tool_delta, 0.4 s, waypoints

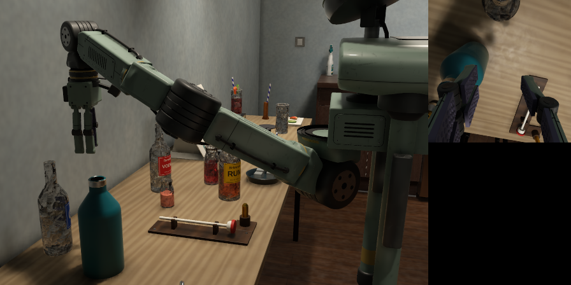R -297 272 1016, 0 100 0, 5 0 100, 50. Base. Camera 558, 0 26 97, 100 0 0

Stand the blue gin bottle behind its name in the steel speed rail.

R586502560500500500500 B500500500
